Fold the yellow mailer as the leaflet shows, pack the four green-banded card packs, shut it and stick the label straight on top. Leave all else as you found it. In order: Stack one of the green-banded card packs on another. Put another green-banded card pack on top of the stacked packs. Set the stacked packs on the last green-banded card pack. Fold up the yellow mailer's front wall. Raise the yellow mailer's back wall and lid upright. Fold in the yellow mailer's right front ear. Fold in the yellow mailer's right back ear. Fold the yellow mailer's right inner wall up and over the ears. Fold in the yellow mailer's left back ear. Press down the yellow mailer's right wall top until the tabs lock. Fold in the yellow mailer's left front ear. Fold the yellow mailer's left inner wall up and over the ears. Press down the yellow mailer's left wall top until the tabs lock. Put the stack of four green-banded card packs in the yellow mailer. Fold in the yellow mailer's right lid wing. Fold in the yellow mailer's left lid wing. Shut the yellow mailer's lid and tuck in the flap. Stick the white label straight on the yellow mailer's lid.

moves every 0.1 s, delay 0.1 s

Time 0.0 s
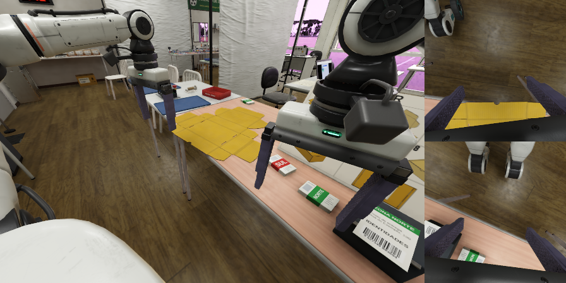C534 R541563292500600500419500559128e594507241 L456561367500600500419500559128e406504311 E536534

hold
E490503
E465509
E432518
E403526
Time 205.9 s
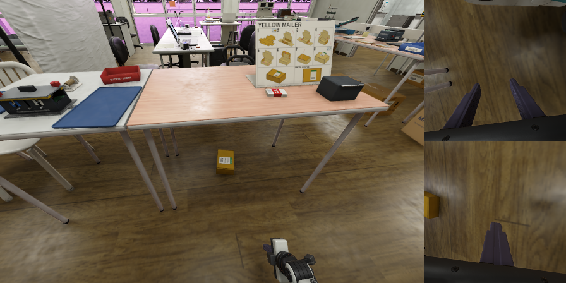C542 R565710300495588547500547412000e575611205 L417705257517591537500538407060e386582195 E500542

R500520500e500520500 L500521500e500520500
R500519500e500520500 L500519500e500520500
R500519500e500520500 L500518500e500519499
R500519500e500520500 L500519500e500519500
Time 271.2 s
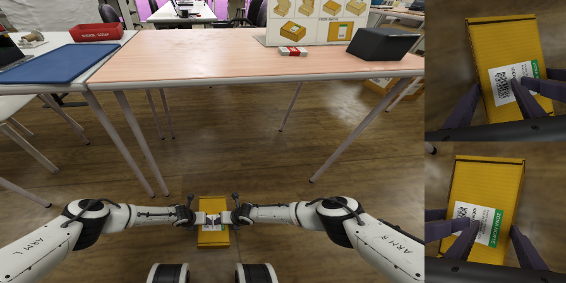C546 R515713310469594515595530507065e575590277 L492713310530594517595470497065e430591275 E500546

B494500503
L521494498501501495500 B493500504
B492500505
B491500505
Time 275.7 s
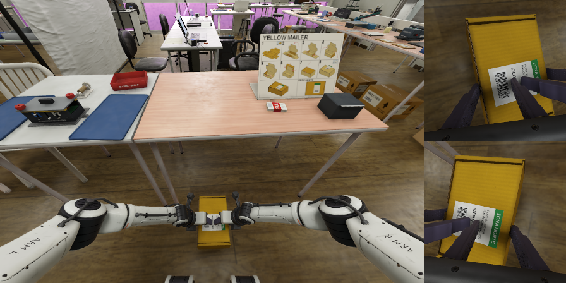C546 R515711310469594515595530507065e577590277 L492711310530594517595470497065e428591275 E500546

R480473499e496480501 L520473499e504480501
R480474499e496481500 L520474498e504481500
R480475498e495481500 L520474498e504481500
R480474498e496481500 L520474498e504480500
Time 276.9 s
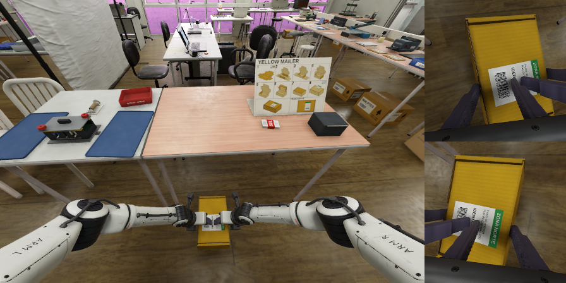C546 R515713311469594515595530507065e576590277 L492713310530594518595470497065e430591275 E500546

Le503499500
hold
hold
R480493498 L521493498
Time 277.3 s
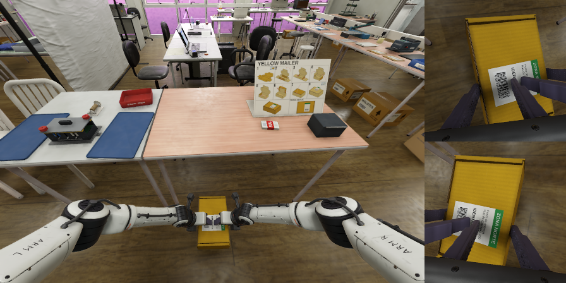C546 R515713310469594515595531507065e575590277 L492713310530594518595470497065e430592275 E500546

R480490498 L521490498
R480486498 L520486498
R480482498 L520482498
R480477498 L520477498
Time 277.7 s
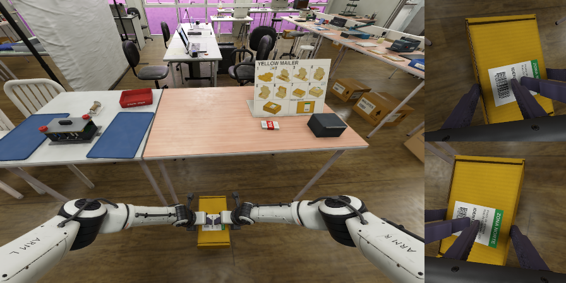C546 R515711310469594515595530507065e577590277 L492711310530594517595470497065e428591275 E500546

R479472499 L520471498
R479467499 L520467499
R480463499 L521463498
R480460499 L521460499
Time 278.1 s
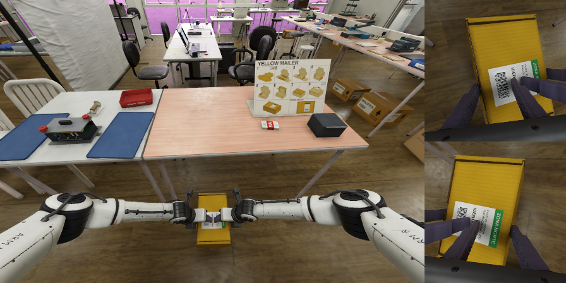C546 R515701310469594515595530507065e584585279 L492700310530594518595470497065e421587277 E500546

R480460499 L521460498
R480460498 L520460498
R480459499 L519459498
R481459499 L519459499
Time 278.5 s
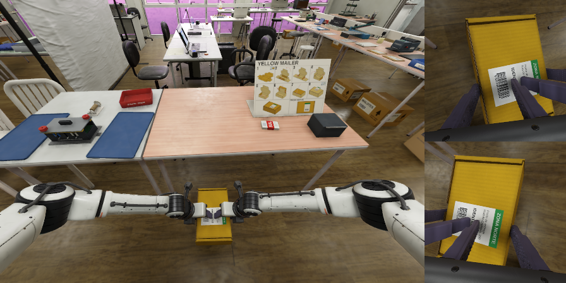C546 R515686310470594515595530507065e592578281 L492686310530594518595470497065e414580280 E500546

R481459499 L519459498
R481459499 L518459498
R482459499 L518459498
R483460499 L518460499
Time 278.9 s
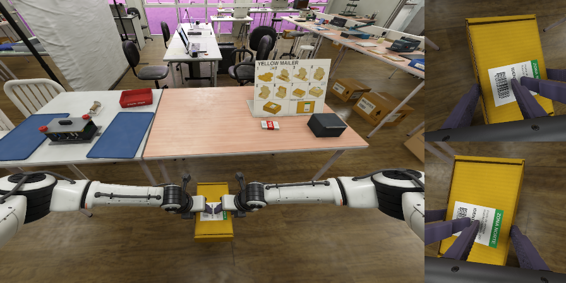C546 R515671310470594515595530507065e598571283 L492671310529594518596471498065e408573282 E500546

R483460499 L517460499
R483460499 L517460498
R483459499 L517459498
R484459499 L516459498
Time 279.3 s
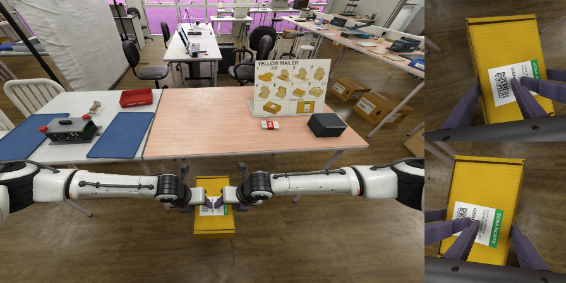C546 R515656310470594515595530507065e602563284 L492656310529594518596471498065e404566284 E500546

R484460499 L516460498
R484461499501498506507 L516460499
R484460499 L515460499
R485460499 L515460498501502494506
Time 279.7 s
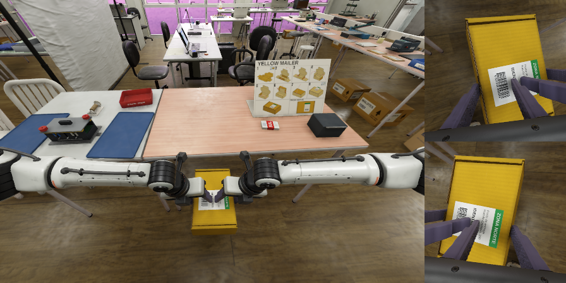C546 R515641310469594515595530507065e605556285 L492641310529594518596471498065e401558285 E500546

R485461499 L515460499
R486461499 L515461499
R486461499 L514461498
R486462499 L514462498
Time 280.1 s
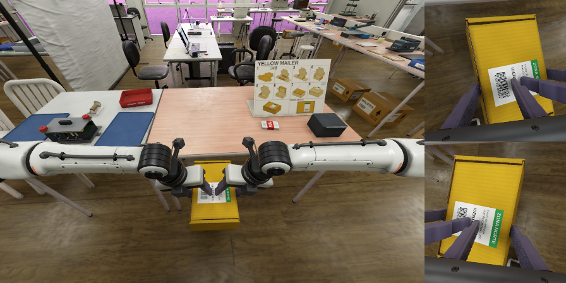C546 R515626310469594515595530507065e607548286 L492626310529594518596471498065e399551286 E500546

R487465499 L513465499
R487469499 L513469499
R487475499 L513474499
R487480499 L513479499
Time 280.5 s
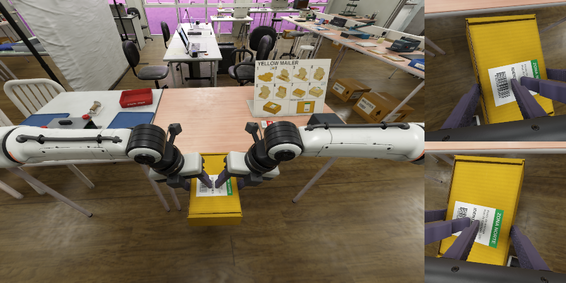C546 R515613310469594515595530507065e609542286 L492613310530594518595470498064e398544287 E500546

R488484499 L513484499
R488489499 L513489499
L512493499
R487495499
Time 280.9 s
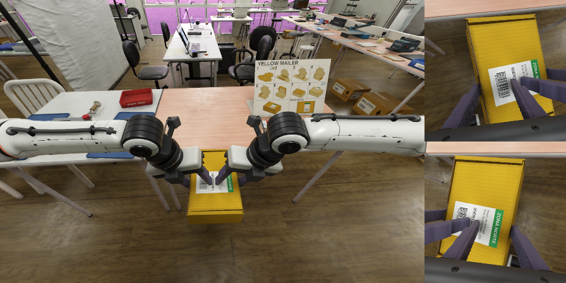C546 R515609310469594515595530507065e609539286 L492609310530594517595470498064e398542287 E500546

L512495499
hold
B502500500
B513500500
B529500500
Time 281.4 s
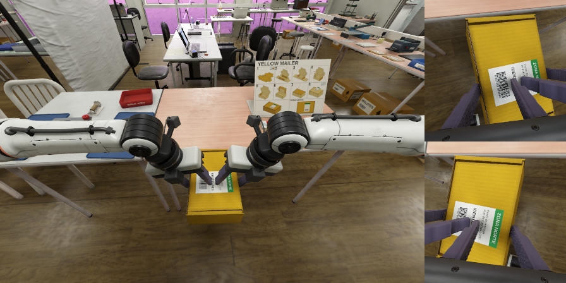C546 R515609310469594515595530507065e609539286 L492609310530594518595470498064e397542287 E500546

L512497502500502494500 B542500500
B545500500
B538500499
B523500499
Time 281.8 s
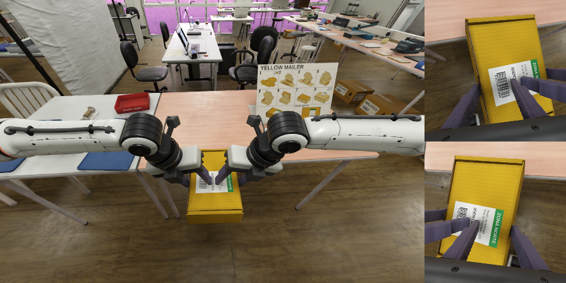C546 R515609310469594514595530507065e609539283 L492609310530594517595470497064e397541284 E500546

L513495497
hold
B499500500
hold
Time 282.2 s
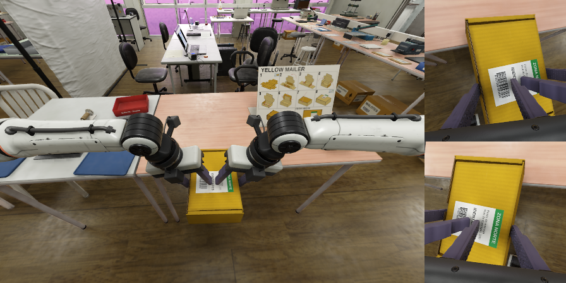C546 R515609310469594515595530507065e609539286 L492609310530594517595470497064e397542287 E500546

B503500500
B504500500
B505500500
B506500500
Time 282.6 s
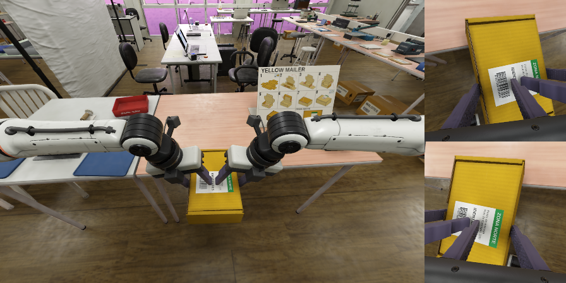C546 R515609310469594515595530507065e609539286 L492609310530594517595470497064e397542287 E500546

B507500500
B507500500
B507500500
B507500500
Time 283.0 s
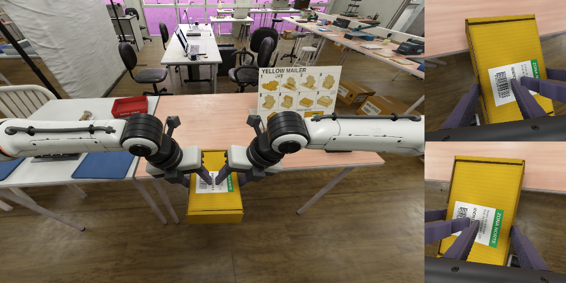C546 R515609310469594515595530507065e609539285 L492609310530594517595470497064e397542286 E500546

B508500500
B509500500
B509500500
B510500500
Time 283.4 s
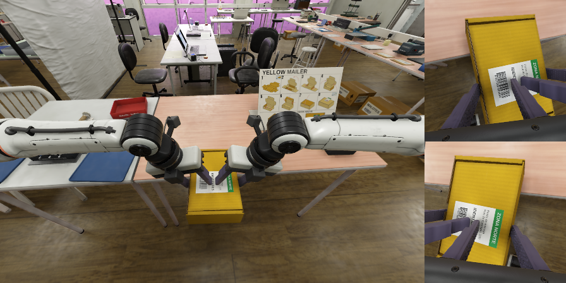C546 R515609310469594515595530507065e609539285 L492609310530594517595470497064e397542286 E500546

B510500500
B510500500
B510500500
B511500500
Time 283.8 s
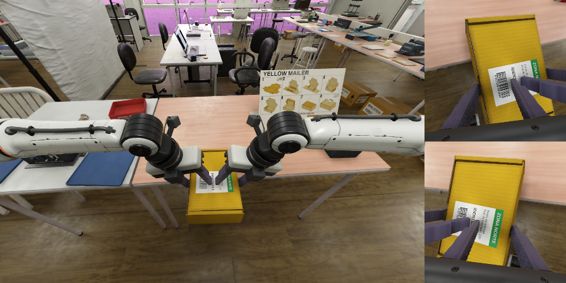C546 R515609310469594515595530507065e609539285 L492609310530594517595470497064e397542286 E500546

B511500500
B511500500
B510500500
B510500500
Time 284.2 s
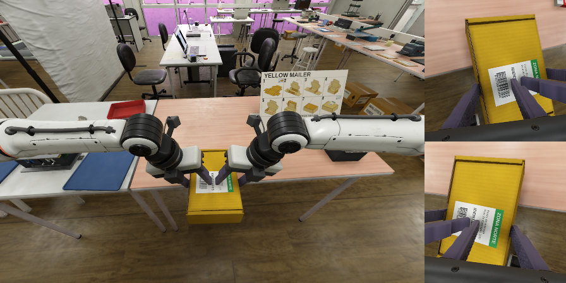C546 R515609310469594515595530507065e609539285 L492609310530594517595470497064e397542286 E500546

B510500500
B511500500
B511500500
B510500500
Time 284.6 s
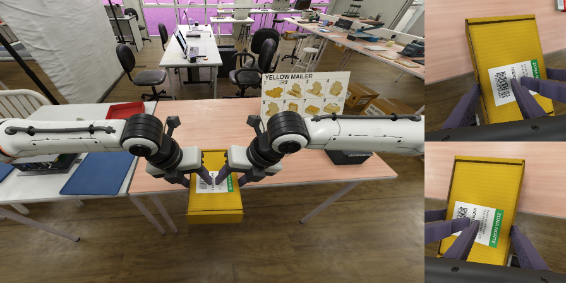C546 R515609310469594515595530507065e609539285 L492609310530594517595470497064e397542286 E500546

B509500500
B509500500
B508500500
B508500500
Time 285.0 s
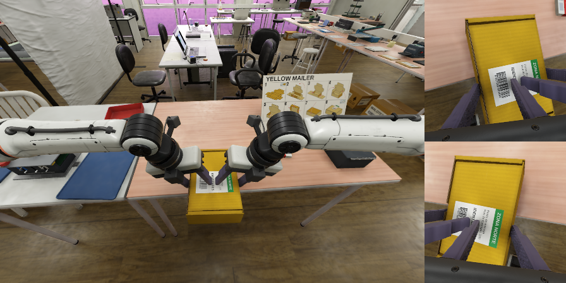C546 R515609310469594515595530507065e609539285 L492609310530594517595470497064e397542286 E500546

B508500499
B507500499
B506500500
B505500500
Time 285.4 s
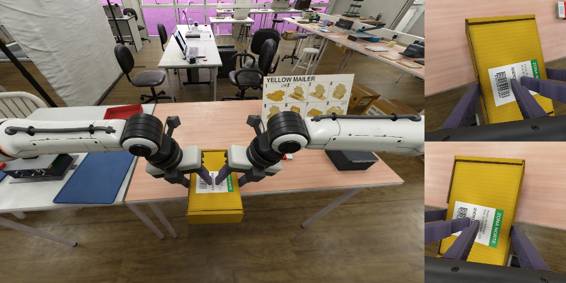C546 R515609310469594515595530507065e609539285 L492609310530594517595470498064e397542286 E500546

B505500500
B504500500
B504500500
hold
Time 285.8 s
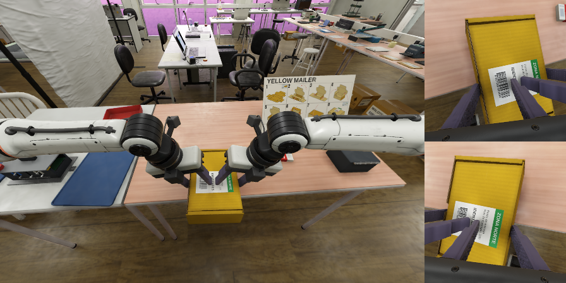C546 R515609310469594515595530507065e609539286 L492609310530594517595470498064e397542286 E500546

B502500500
hold
hold
hold
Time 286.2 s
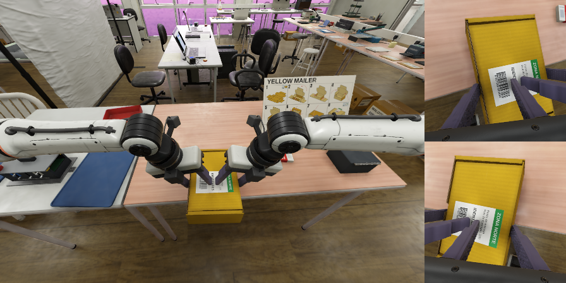C546 R515609310469594515595530507065e609539286 L492609310530594517595470498064e397542287 E500546

hold
R487496502 L512496502
R488496507 L512496507
R488496513 L512496513
R488496519 L512496518
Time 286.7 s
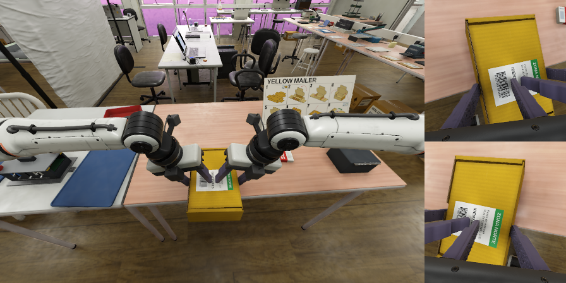C546 R515609312469594515595530507065e609539286 L492609312530594517595470497064e397542287 E500546

R488496525501499505500 L512496524
R488497530 L512497530
R488498534 L512498535
R488498537 L512498537
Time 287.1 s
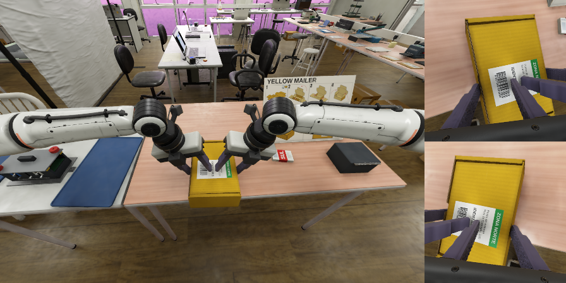C546 R515609324469594514595530507065e606540288 L492609324530594516595470497064e400542288 E500546

R488499539 L512499539
R487501540 L513501539
R487502537 L513502537
R487503534 L513503534
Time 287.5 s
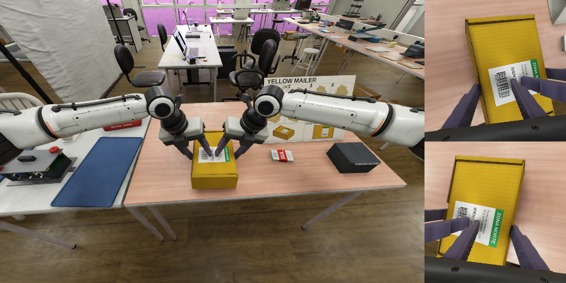C546 R515611341469594514595531507065e600541291 L492611341531594516595469497064e405543291 E500546

R487503529 L513503529
R486504524 L514504524
R486505518 L514505518
R485504513 L514504513
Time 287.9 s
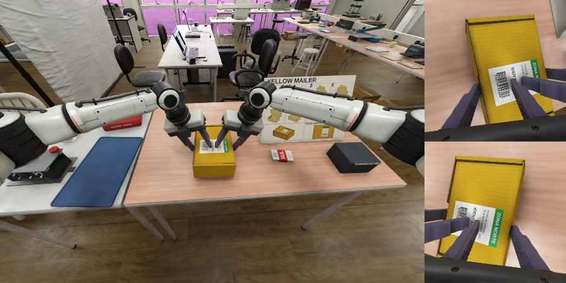C546 R515615354469594514595531507065e593544295 L492615353531594517595469497064e412546294 E500546

R485503509 L515503508
R485502505 L515502504
R484501501 L515501501
R484500499 L516500499
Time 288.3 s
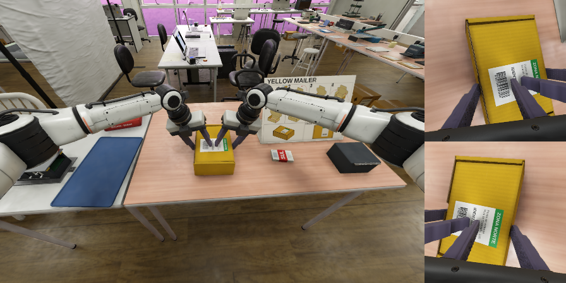C546 R515618358469594515595530507065e590546296 L492618357530594517595470498064e416548295 E500546

R484500498 L516500498
R484501498 L516500497
hold
hold
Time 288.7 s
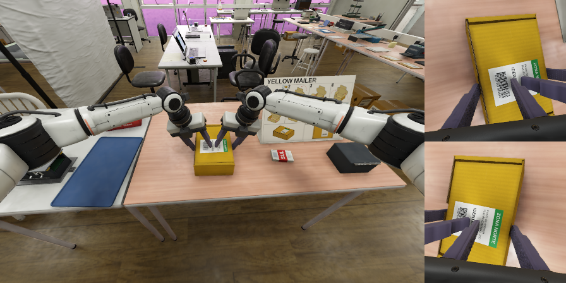C546 R515619358469594516595530507065e589547296 L492619358530594518595470497064e416548295 E500546

hold
R485497498 L515496498
R488497498 L512497497
R492498498 L509497497
R494498498 L507497497
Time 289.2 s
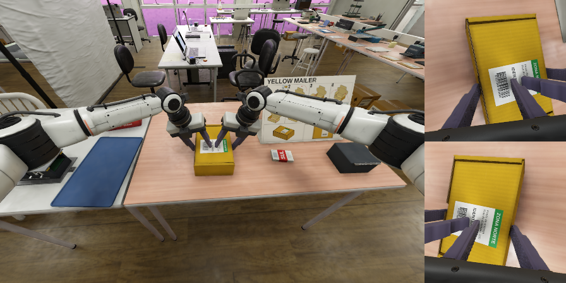C546 R515619358468594515595531508064e589547296 L492619358531593518595469497063e416549295 E500546

R495498498 L505497498
R495499499 L504498499
R496499499 L503498499
L503498499500501498510
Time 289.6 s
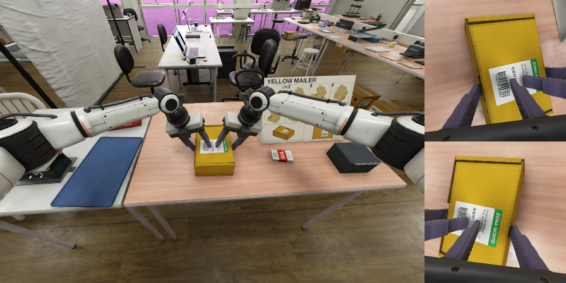C546 R515619358466593515594533508063e591548295 L491619357533593517594467496062e414549295 E500546

hold
L504498500500500499500
hold
L501499500501500499491
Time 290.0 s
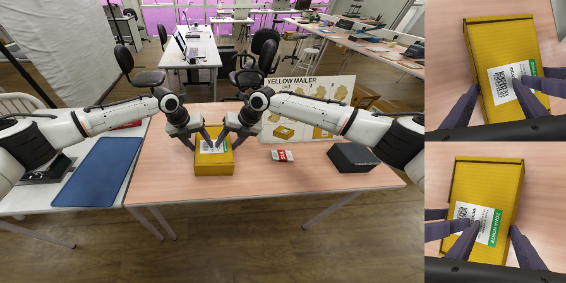C546 R515619358466593515594534508063e591548295 L492619357534592517594466496072e414549295 E500546

hold
hold
hold
hold
